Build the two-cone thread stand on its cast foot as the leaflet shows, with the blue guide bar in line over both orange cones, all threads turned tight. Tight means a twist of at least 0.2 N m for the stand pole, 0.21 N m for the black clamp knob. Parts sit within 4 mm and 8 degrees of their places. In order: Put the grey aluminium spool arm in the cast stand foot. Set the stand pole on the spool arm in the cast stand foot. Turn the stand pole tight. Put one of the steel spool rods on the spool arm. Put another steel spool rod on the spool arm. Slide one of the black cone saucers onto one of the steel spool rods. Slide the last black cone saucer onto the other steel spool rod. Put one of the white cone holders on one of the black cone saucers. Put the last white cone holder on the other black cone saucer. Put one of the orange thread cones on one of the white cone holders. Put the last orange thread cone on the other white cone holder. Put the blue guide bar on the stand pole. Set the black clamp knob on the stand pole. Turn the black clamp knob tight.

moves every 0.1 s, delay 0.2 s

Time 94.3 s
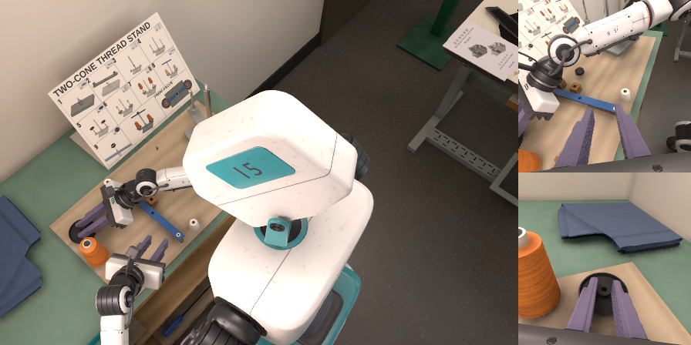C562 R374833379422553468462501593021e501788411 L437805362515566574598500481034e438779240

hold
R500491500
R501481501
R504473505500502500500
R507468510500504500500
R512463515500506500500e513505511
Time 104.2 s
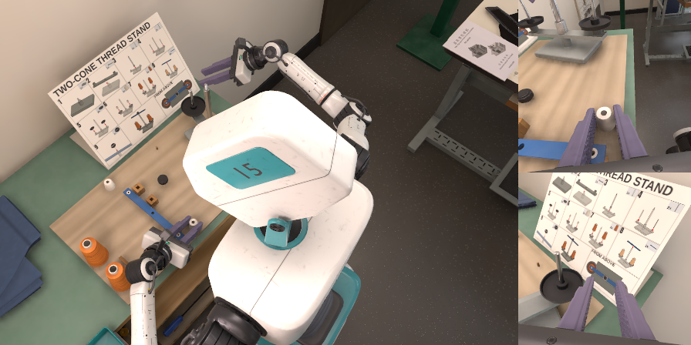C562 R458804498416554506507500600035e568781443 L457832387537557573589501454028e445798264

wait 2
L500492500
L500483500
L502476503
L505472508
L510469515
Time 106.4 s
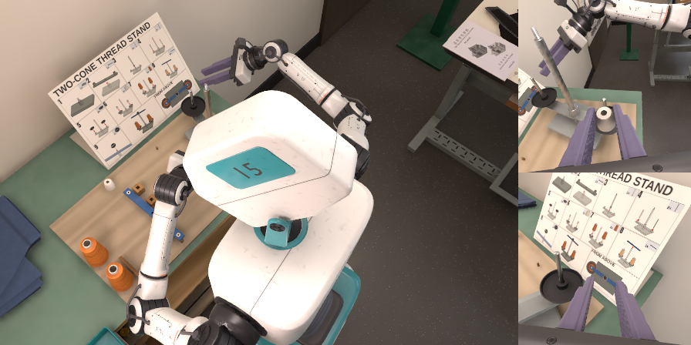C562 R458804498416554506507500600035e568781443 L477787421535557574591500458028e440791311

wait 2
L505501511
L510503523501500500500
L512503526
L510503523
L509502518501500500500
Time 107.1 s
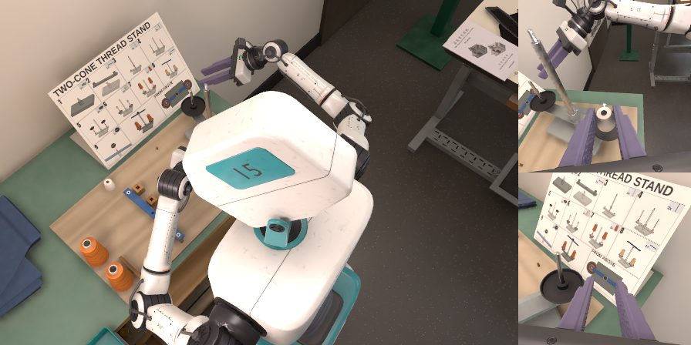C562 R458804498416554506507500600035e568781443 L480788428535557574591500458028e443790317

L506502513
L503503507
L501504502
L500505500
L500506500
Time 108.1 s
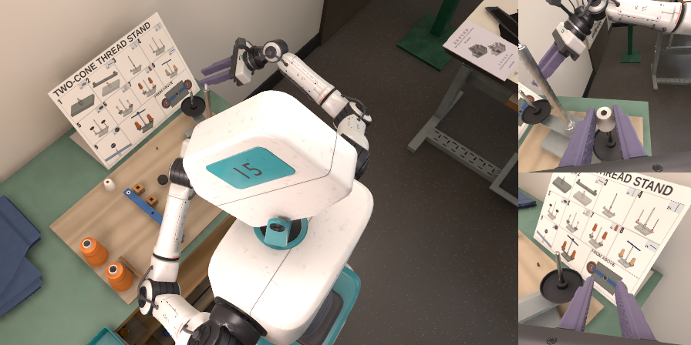C562 R458804498416554506507500600035e568781443 L483791435535556575591501458028e446789321

L500525500e508511490
L500526500
L500524499
L500520499
L500514500
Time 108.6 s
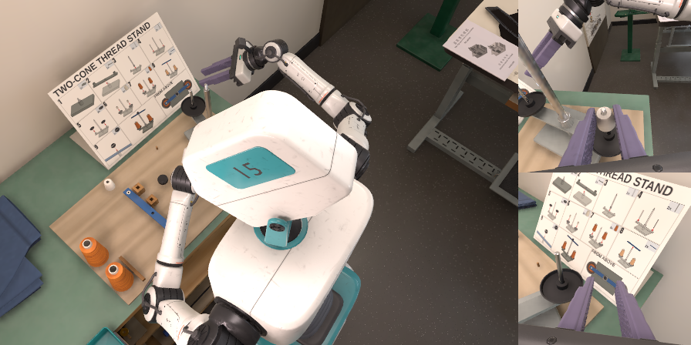C562 R458803498416554506507500600035e568781443 L483801435535556575591500458028e448793317

L500510500500500500514
L500506500
hold
hold
hold
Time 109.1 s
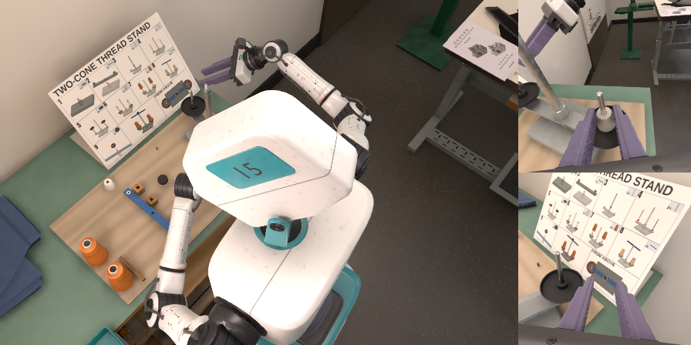C562 R458804498416554506507500600035e568781443 L483808435535556575591501458028e449795315

hold
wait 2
Re494507497
Re486516491
Re480520488
Re476519487
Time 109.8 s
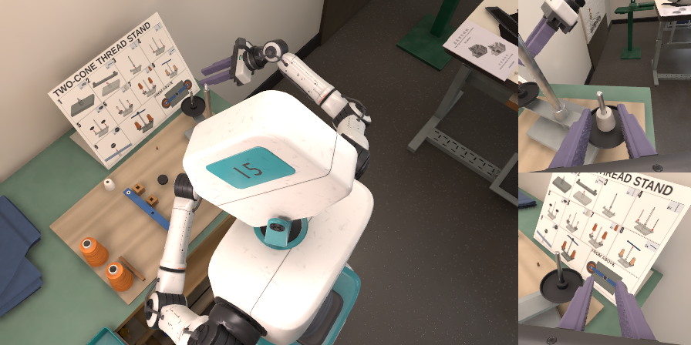C562 R458804498416554506507500600035e565785441 L483808435535556575591501458042e449795315

Re474517487
R499500501e473515487
Re477511490
R500500500
hold
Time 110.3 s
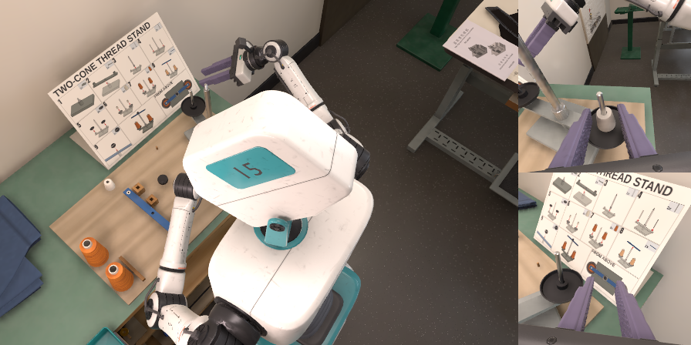C562 R457803498416554506507500600035e552793435 L483808435535556575591501458042e449795315

hold
hold
R498490495500498500520 L495494491
R495478489500497500500 L490488482500499500500
R492469484500496500500e494494507 L483489475499496500500
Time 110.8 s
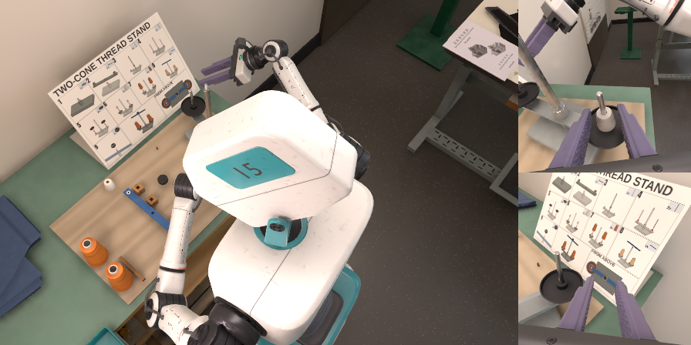C562 R457802497416554505506500600035e551793435 L482807434535556575591501458042e448795313

R490466480500494500500e491493508 L476492470497493501500
R487462475500493501500e490491509 L472495464496491501500
R485460471500493501500e489490510 L470497460495490501500
R482461468500493500500e486490509 L471498457495492501500
R480464466500494500500e483491508 L472500456496494501500
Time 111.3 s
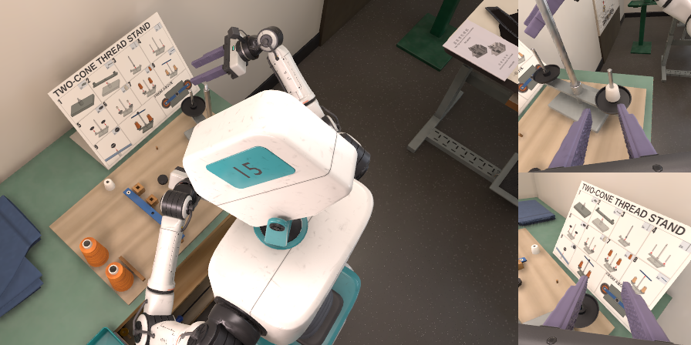C562 R451782485416554496495499600055e547789439 L470803416524561576595500470042e443797299

R478468464499495501500e481492505 L474502456497496501500
R476472462499495501500e479493503 L477503458497498501500
R474476460500495501500e477494500 L480503463498498500500
R472482459500496500500e476497497 L482504468499498500500
R470489459500497500500e476499494 L484504473499498500500
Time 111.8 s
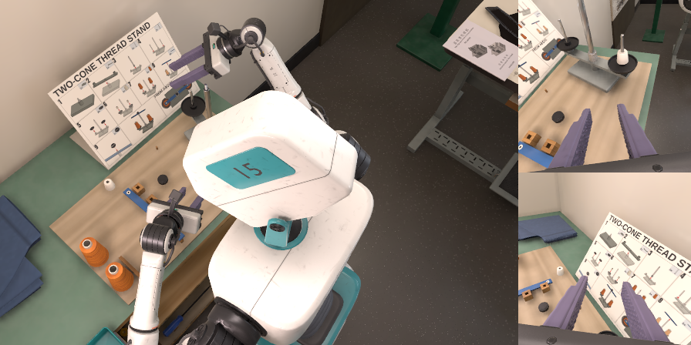C562 R439766464416554488486499599055e536784442 L456803392517565574597500478042e438796277

R469496458500497501500e477503490 L487504478499498500500
R468503459e479507486 L492503488
R468510461e482509484
R469519463e486512481
R471526466e489515478
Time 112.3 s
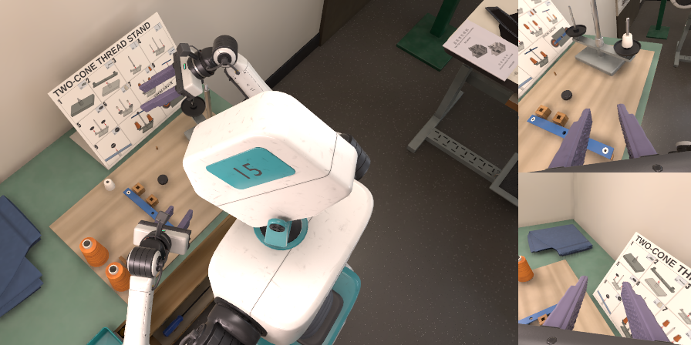C562 R423764444417553485482499598055e526785438 L451805383515565574598500480042e438793266

R473531469499501500500
R474536473499502500500
R476540477500503501500
R478543480500503501500
R481545484500503500500e503516475
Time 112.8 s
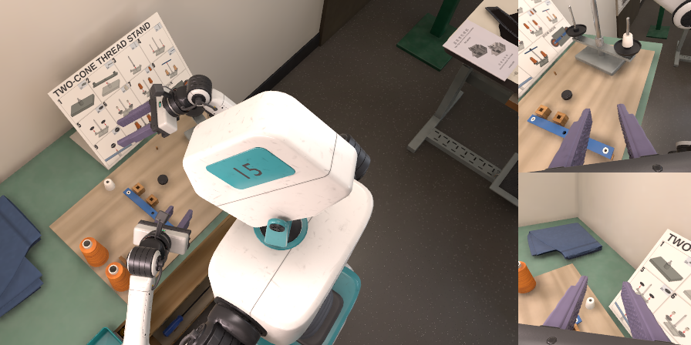C562 R407783425416553487485500599055e520794424 L451805383515566574598500480042e437793266

R483547487500504500500
R485546490500504500500
R488544493500504500500
R491539496500504500500
R493534498500503500500
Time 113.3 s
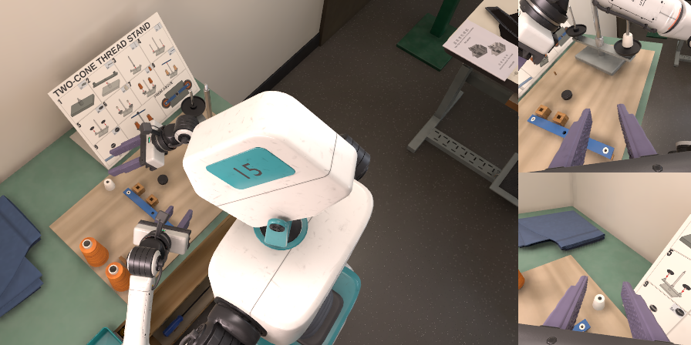C562 R397808418416553493492500600055e522802412 L451805383515566574598500480042e437793266

R495529499500502500500
R497523500501502500500
R499513500
hold
hold
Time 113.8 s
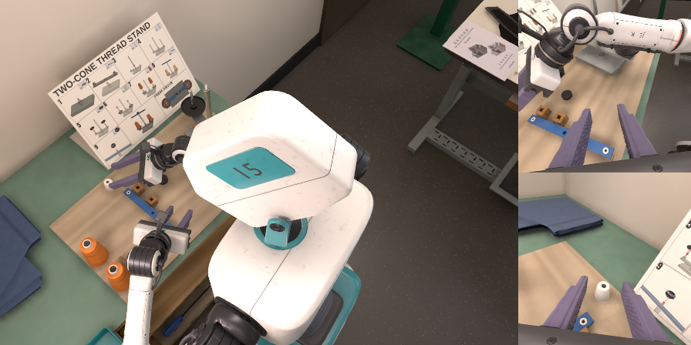C562 R395822418415553497496499600055e524804407 L451805383515566574598500480042e437793266

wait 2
R493507501
R487515500499501501500
R486518499
R488516500
R490512500
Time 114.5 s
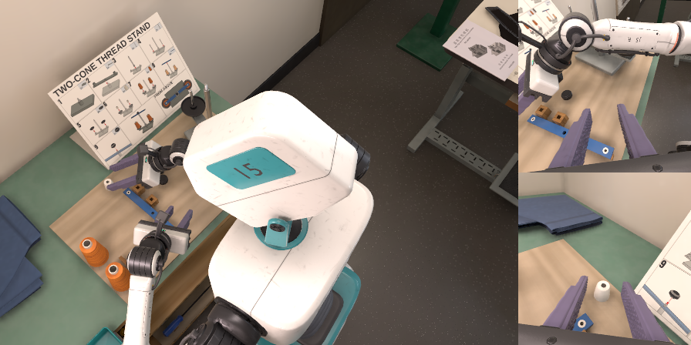C562 R391826417415553497496500600055e521803406 L451805383515566574598500480042e437793266

R493510500
R497506500
hold
hold
R500500500500500500460
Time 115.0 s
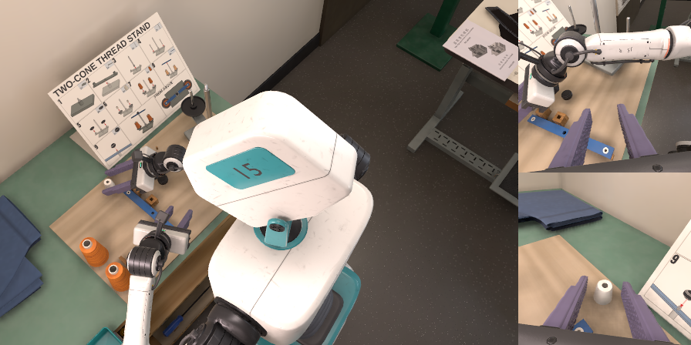C562 R387831418415552497496500600055e518802406 L451805383515566574598500480042e437793266

hold
hold
hold
hold
hold
hold
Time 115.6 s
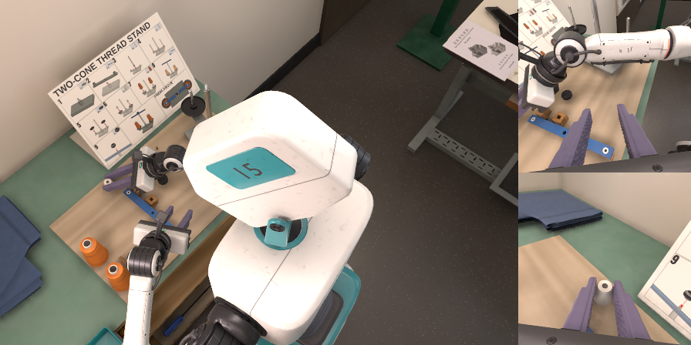C562 R387831418415552497496500600027e518802406 L451805383515566574598500480042e437793266

hold
R500491500
R501481500e498499498
R504473501
R509468501500501500500
R515462504500502500500
R519457506
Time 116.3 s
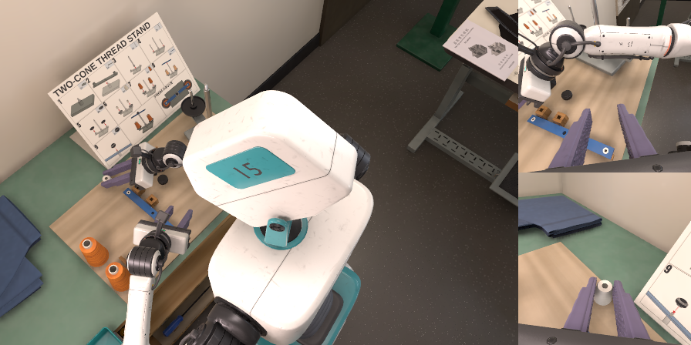C562 R388824418415552497496500600027e518802406 L451805383515566574598500480042e437793266

R522455508500501499500
R523455511
R524455513500501500500e501496513
R525456515e500494514
R526457518
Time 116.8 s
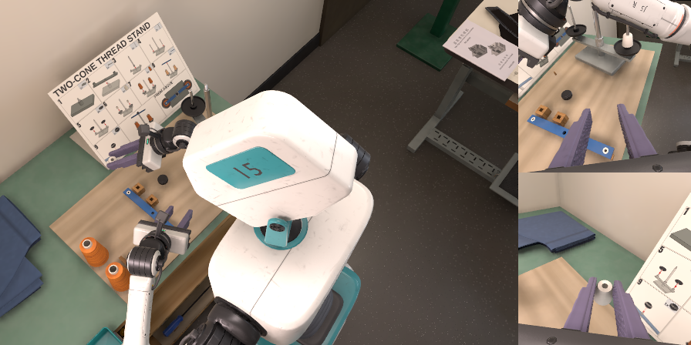C562 R400798422415553500499500600027e521801412 L451805383515566574598500480042e437793266

R526459521
R526460523499499500500
R526462525499498500500
R526465529500498500500e500484524
R526469532500498500500e502483523
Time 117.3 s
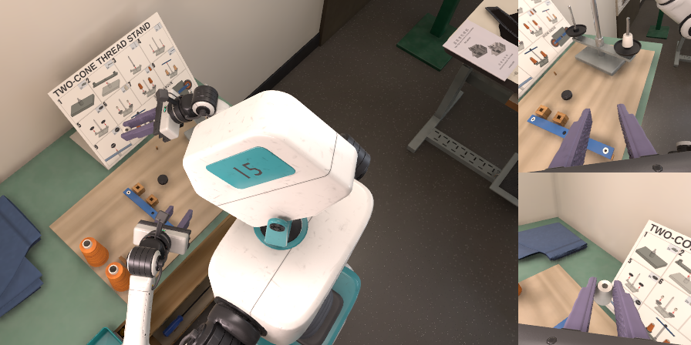C562 R415775433415552499499501600027e522794425 L451805383515566574598500480042e438793266

R527474535500498499500e506483524
R527479539500498500500e510484524
R527487542500498500500e514488520
R526497544500498500500e516491516
R524509543e519497510
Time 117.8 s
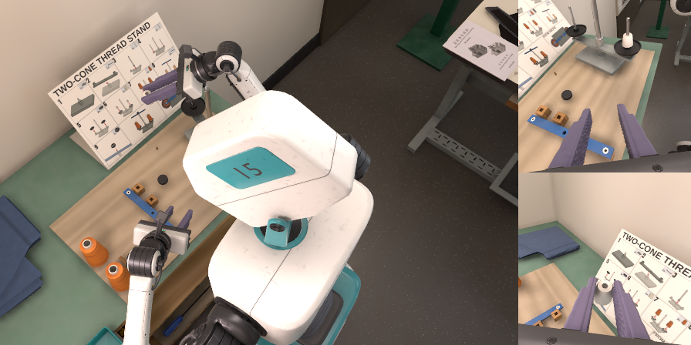C562 R428762451415553496496501600027e524787435 L451805383515566574598500480042e438793266

R522521540500499500500e521502505
R518530533e520507499
R514535525501500500500e517510494
R510536516e514512491
R507533510500500500500e512512491
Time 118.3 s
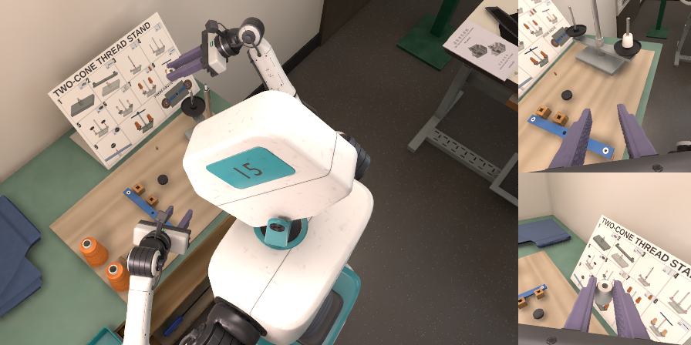C562 R441771474415552493492501600027e537788439 L451805383515566574598500480042e438793266

R505529505e509510492
R504523502e507508492
R502512500
R501504500
hold
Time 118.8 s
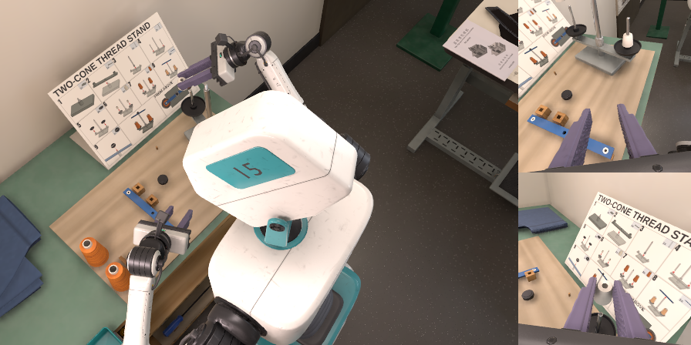C562 R445786478415552493492501600027e541793434 L451805383515566574598500480042e437793266

R500500500
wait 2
R505502500
R511504501501499500500
R511504501
R508502500
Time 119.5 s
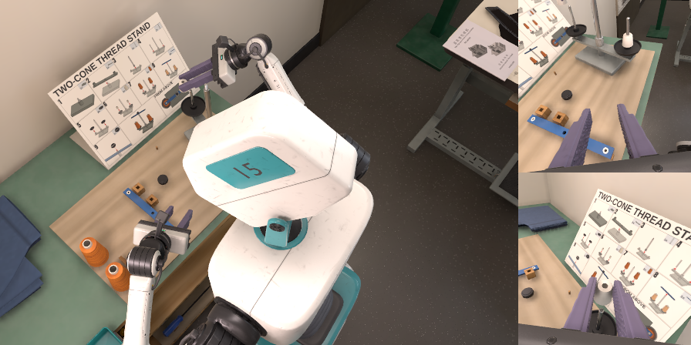C562 R446787478415552493492500600027e543793434 L451805383515566574598500480042e438793266

R504504500
R502505500
R500506500
R500505500
R500503500
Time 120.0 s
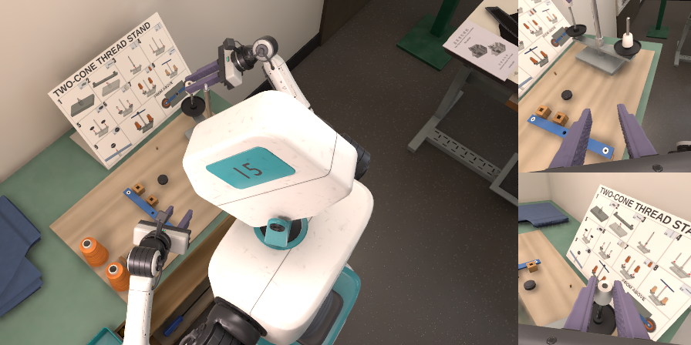C562 R449789478415552493491500600027e545794433 L451805383515566574598500480042e438793266

R500501500
hold
hold
R500509500
R500519500
R500525500e501508490
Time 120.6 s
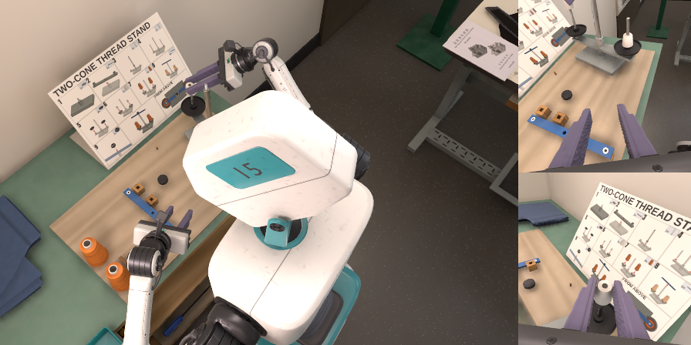C562 R449791478415552493491500600027e546795432 L451805383515566574598500480042e438793266

R500526501e500508489
R500524500
R500520500
R500515500
R500510500500500500515
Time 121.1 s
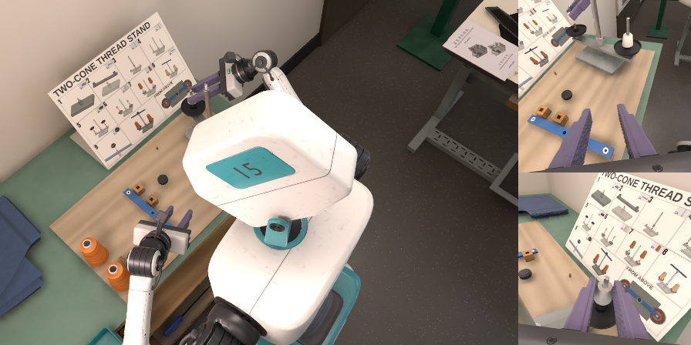C562 R449803478415552493491500600027e547798428 L451805383515566574598500480042e437793266

R500505500
hold
hold
hold
hold
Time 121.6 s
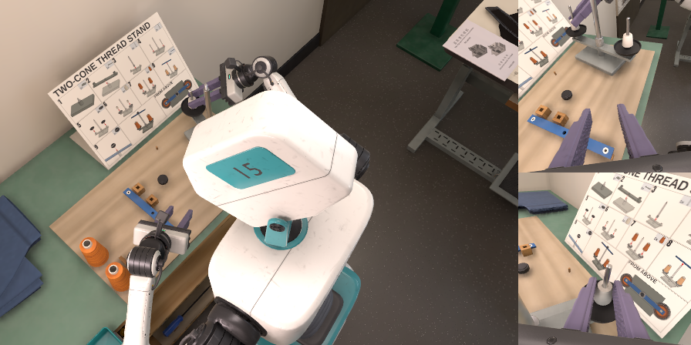C562 R449807478415552493491500600028e548799427 L451805383515566574598500480042e438793266

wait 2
R510494500 L496491496500499500540
R521489501500499500500 L490482492
R527492503500494499500 L486476488
R528496505500489498500 L482474485501499499500
R528499511500487497500e505483522 L477474479e491485483
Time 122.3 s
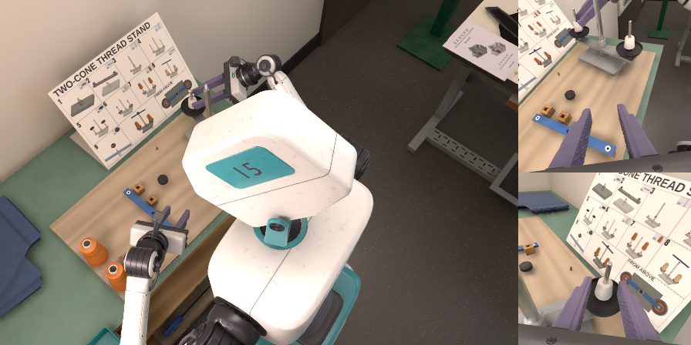C562 R454805479415552492491500600042e551799427 L449801381514566574598500481050e436792265

R528499516501488496500e503481523 L473475474
R527499515501493497500e507485516 L470481471501499500500
R524499510500498498500 L468487468
R514500505 L468495466502500499500
L468503466502500499500
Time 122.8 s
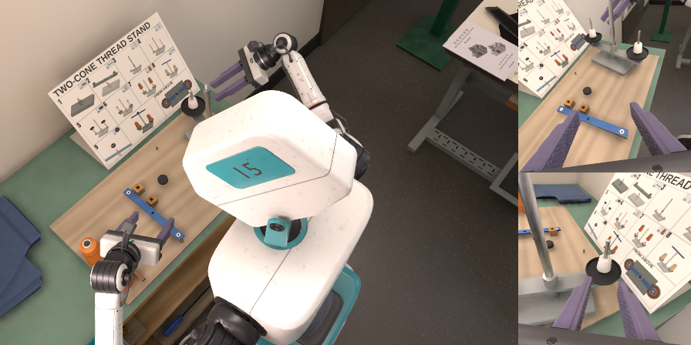C562 R469804485421557477472500596042e555791437 L435788369513564575599500483082e431782253

L469511466502499500500e520488465
L472517468502499500500e522493470
L476522472503499500500e522498477
R500500500 L479525476502498500500e521502484
L484525481502498500500
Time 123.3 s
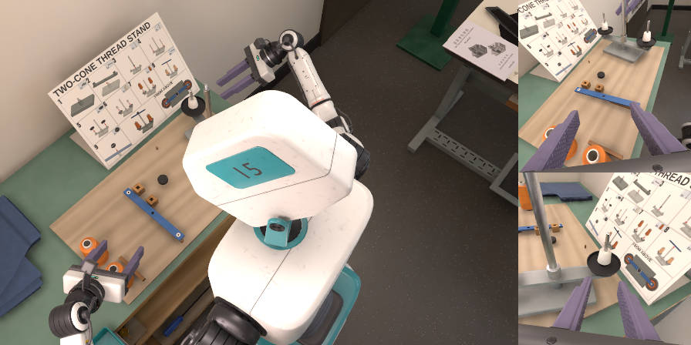C562 R473804486421557477472500596042e557790438 L417791348513561578599500484082e442774231

L488523485502498500500
L491521489
L493518492500499499500
L496510496
L499503499500500500500
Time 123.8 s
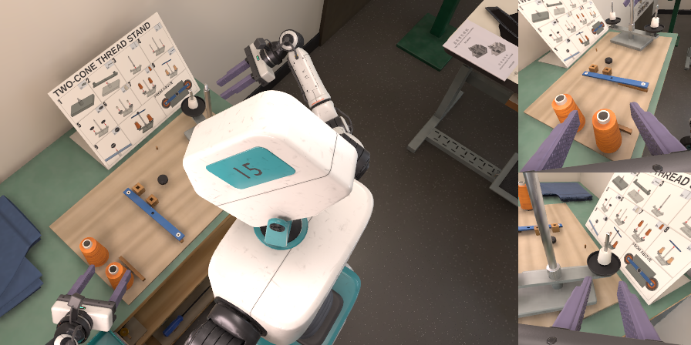C562 R473804486421557477472500596042e557790438 L410804339511558581599500486082e450777228

hold
hold
L501508505
L502516510
L502519513500499501500
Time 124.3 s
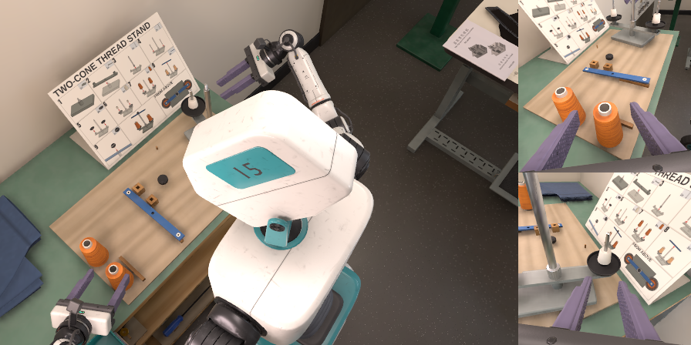C562 R473804486421557477472500596042e557790438 L409807340511557581599499487082e451778229

L501520514
L502519512
L502516510
L501512508
L501509506
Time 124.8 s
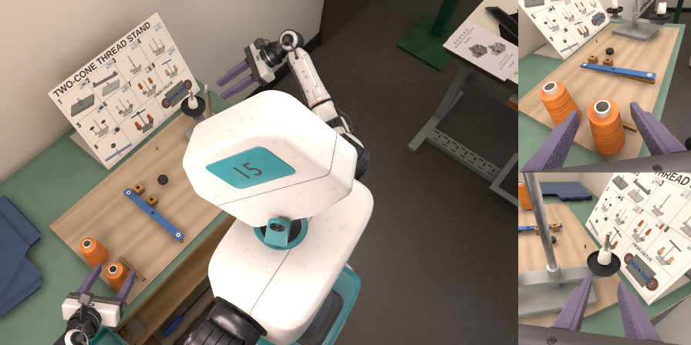C562 R473804486421557477472500596042e557790438 L410816346510557581599500487082e451783233

L500505503
hold
hold
L500499500500500500460
L500500500500500500460
L500500500500500500460
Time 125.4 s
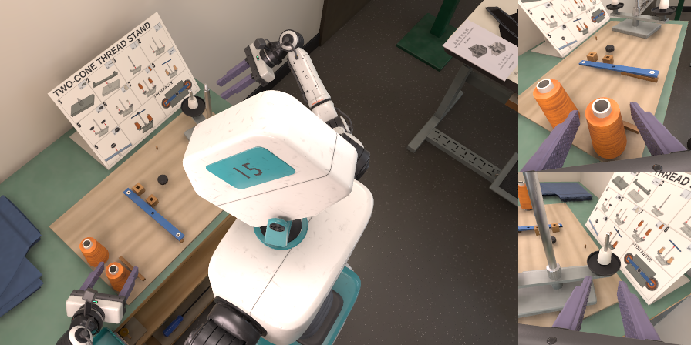C562 R473804486421557477472500596042e557790438 L411820348510557581599500487082e451785235

L500500500500500500468
hold
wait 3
L500491500
L501481500
L505474505500501500500
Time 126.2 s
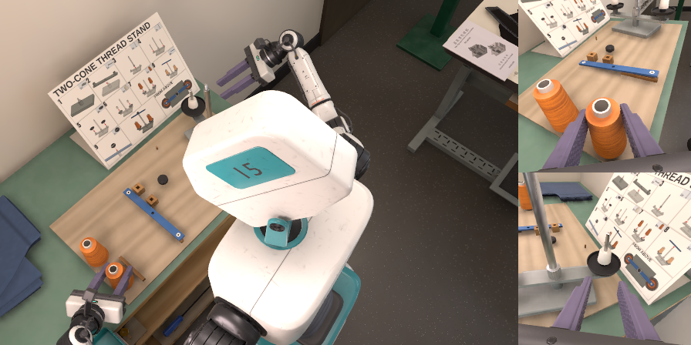C562 R473804486421557477472500596042e557790438 L411819348510558581599500487051e451785235

L511470511500502500500
L520470520500503500500
L526471527501503500500
L530472532501502500500e486509523
L532474534500503500500e485512530
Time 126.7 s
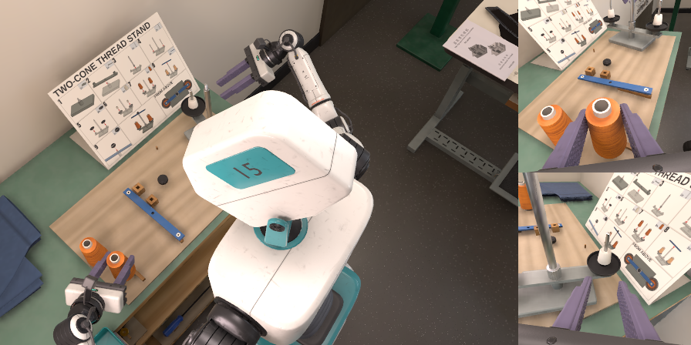C562 R473804486421557477472500596042e557790438 L415806353512558581599500485051e446782236

L532476536
L531477537501502499500
L531478538501503499500
L532479538
L531479538500502500500
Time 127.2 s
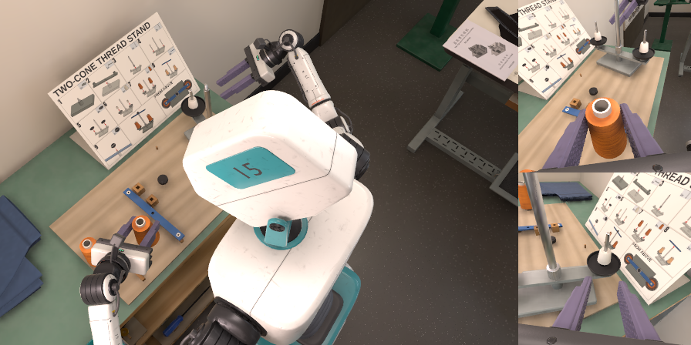C562 R473804486421557477472500596042e557790438 L432792372515558580598500481051e437788253

L531480538501502500500
L531481538501502500500
L531481539e499499557
L531482540500501500500e502496557
L531483540500501500500e505492554
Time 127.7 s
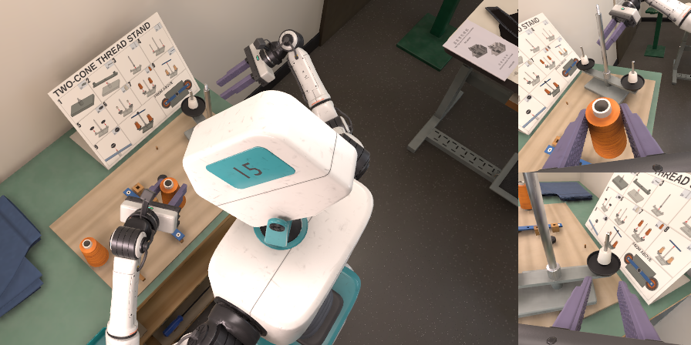C562 R473804486421557477472500596042e557790438 L451780396519557580597500477051e431789289

L531484539
L531486540501501500500
L530488540
L530490539
L527494536
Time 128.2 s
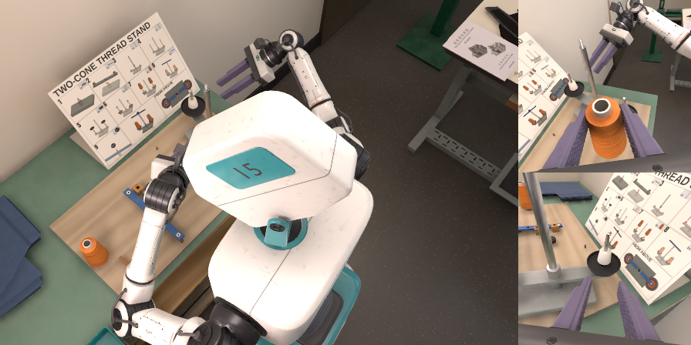C562 R473804486421557477472500596042e557790438 L467772416520558579597500475051e433785312

L524498532
L520504526501501500500
L515509519
L508513511e499497502
L503514504e495499496
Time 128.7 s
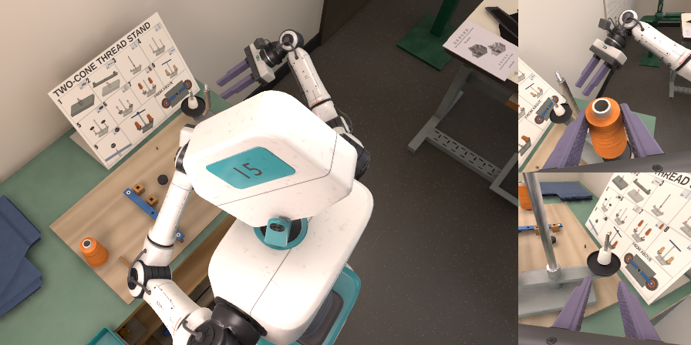C562 R473804486421557477472500596042e557790438 L482771436521557579597501474051e442779330

L500509501
hold
hold
hold
L499508498499500500500
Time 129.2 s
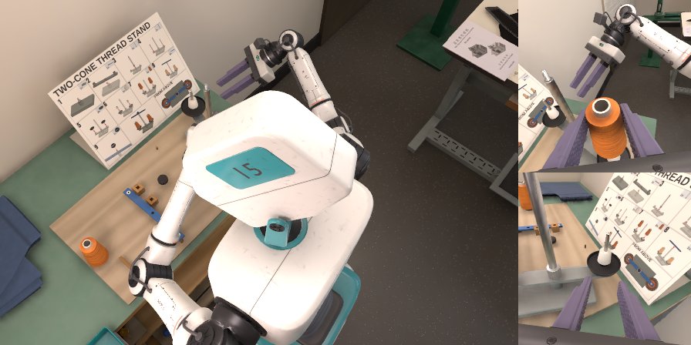C562 R473804486421557477472500596042e557790438 L484776438521557579597501474051e441779329

L499518498
L499525499
L500528499
L500528499500500499500
L500527500
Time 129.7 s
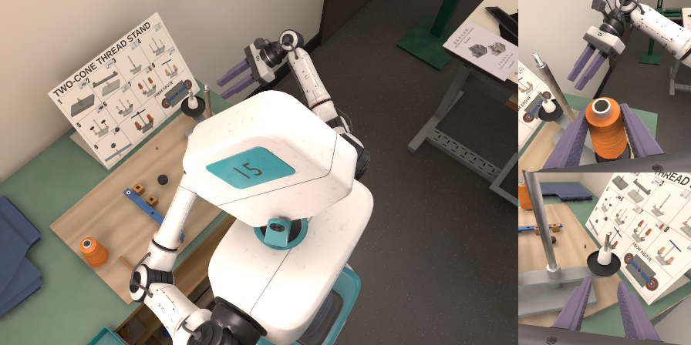C562 R473804486421557477472500596042e557790438 L483784438521558579597500474051e442782326

L500523500
L500519499
L500514499
L500509500500500500519
L500505500
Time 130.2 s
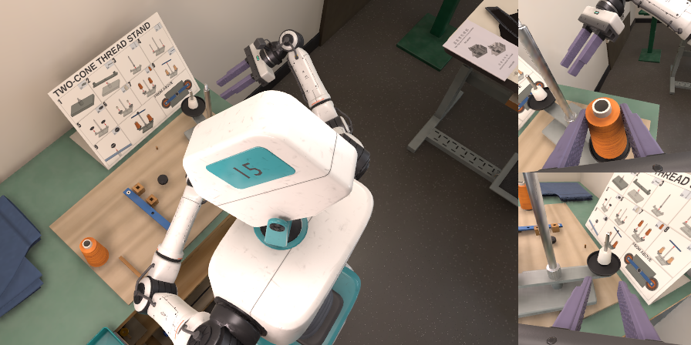C562 R473804486421557477472500596042e557790438 L483797438521558579597500474051e444788320

hold
hold
hold
hold
hold
